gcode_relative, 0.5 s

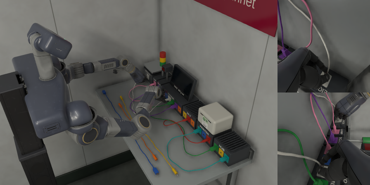R 673 165 45, 65 -7 -76, 10 99 0, 0, tips 18 37 125, 18 54 126, 7 44 68, -10 41 61, -21 41 55. L 683 461 45, 76 46 -46, -1 71 70, 0, tips 15 -39 124, 16 -56 125, 6 -44 68, -10 -41 61, -21 -40 55. Base. Camera -81 -1041 1091, 36 74 -57, 88 -46 -5

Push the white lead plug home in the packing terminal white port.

T1 G91 G1 X-17.4 Y8.8 Z-2.3 A0.2 B0.2 C-0.2 S0.0
T2 G91 G1 X1.0 Y-0.2 Z-0.7
M100 (base) 0.5 -0.1 -0.1
